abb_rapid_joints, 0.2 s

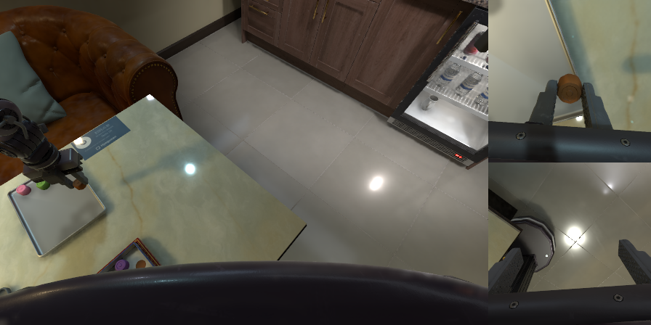R joints -15 146 10 83 -83 55 100, 456 -436 485, 1 0 -100, 0 -100 0, 110. L joints 95 72 -122 87 -63 2 -57, 435 473 86, 0 1 -100, 32 -95 -1, 28. Torso joints 751. Base. Camera 122 -1 696, 52 -1 -86, -2 -100 0
T_ROB_R: MoveAbsJ [-14.8,146.4,10.1,83.3,-83.0,54.7,100.3], vmax, fine, tool0;
T_ROB_R: g_MoveTo 110.0;
T_ROB_L: MoveAbsJ [94.9,72.1,-121.9,86.6,-62.9,2.4,-56.8], vmax, fine, tool0;
T_ROB_L: g_MoveTo 27.7;
Set_torso [750.6];
Set_base [0.0,0.0,0.0];

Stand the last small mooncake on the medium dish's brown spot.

T_ROB_R: MoveAbsJ [-14.9,146.4,10.1,83.2,-82.9,54.7,100.3], vmax, fine, tool0;
T_ROB_L: MoveAbsJ [95.4,76.7,-122.0,100.2,-63.3,-3.5,-62.8], vmax, fine, tool0;
T_ROB_L: g_MoveTo 26.9;
Set_base [-0.1,0.1,0.0];
